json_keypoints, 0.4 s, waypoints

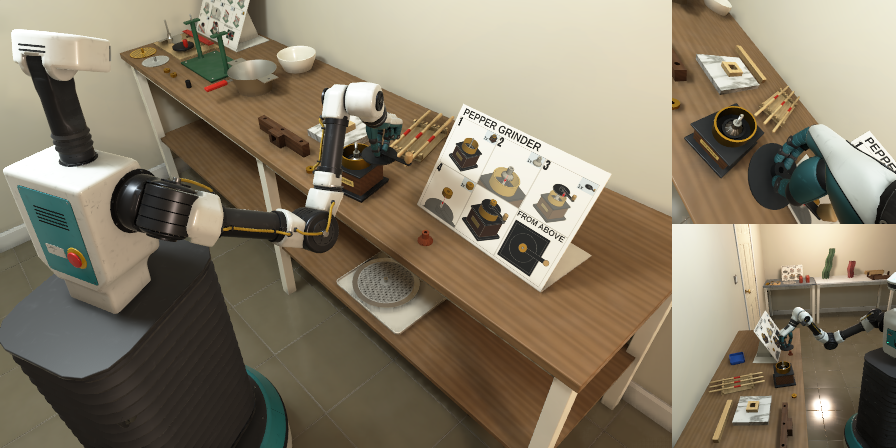R 584 -397 191, 1 0 -100, 100 -4 1, 15, tips 15 32 124, 25 62 126, 6 61 125, -10 42 56, -22 41 51. Base. Camera -466 -822 909, 67 37 -65, 43 -90 -7
{"arm": {"points": [583.2, -396.6, 311.3, 566.6, -395.8, 191.2, 601.2, -397.2, 191.4], "thumb": [14.6, 31.7, 124.2], "index": [24.6, 61.5, 125.6], "middle": [6.4, 60.9, 124.9], "ring": [-9.8, 41.8, 56.2], "little": [-21.8, 41.0, 51.1]}, "base": [0.0, 0.0, 0.000]}

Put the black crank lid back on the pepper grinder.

{"arm": {"points": [641.1, -319.4, 322.0, 631.3, -318.6, 202.0, 651.6, -319.4, 202.0], "thumb": [16.8, 52.4, 117.2], "index": [21.8, 49.3, 121.3], "middle": [5.7, 51.6, 120.6], "ring": [-10.3, 42.8, 55.8], "little": [-21.6, 41.4, 50.7]}}
